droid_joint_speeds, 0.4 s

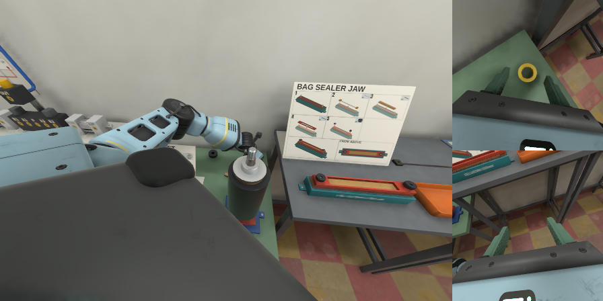R joints 71 102 -79 116 -30 15 -76, 432 -447 240, 69 44 -57, 55 -83 2, 78. L joints 98 41 -113 69 -114 30 42, 646 338 49, 50 -5 -86, -12 -99 -1, 72. Torso joints 446. Base. Head 46 45. Camera 148 59 661, 49 51 -71, 72 -69 0

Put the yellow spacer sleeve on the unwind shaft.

[0.00, 0.00, 0.00, 0.00, 0.00, 0.00, 0.00, 0.29, -0.15, -0.19, 0.03, -0.36, 0.16, -0.12, -0.20, 0.35, 0.000, 0.000, 0.000, 0.000, 0.00, 0.00]
